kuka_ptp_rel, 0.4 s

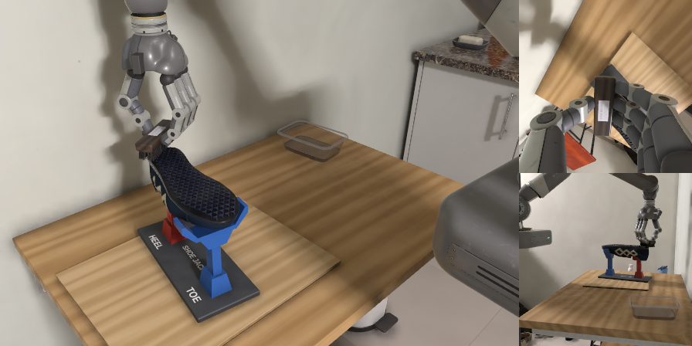R joints -31 43 -9 72 -14 77 140, 661 284 238, 0 1 -100, -78 -63 0, 28, tips 0 -29 175, 30 22 178, 0 22 177, -30 22 178. Torso joints 783. Base. Camera -90 613 588, 70 -52 -49, -60 -80 -1

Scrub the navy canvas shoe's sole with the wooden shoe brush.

PTP_REL {A1 -0.83, A2 -1.53, A3 -0.53, A4 1.43, A5 -0.04, A6 -0.74, A7 0.70}
GRIP(13.1)
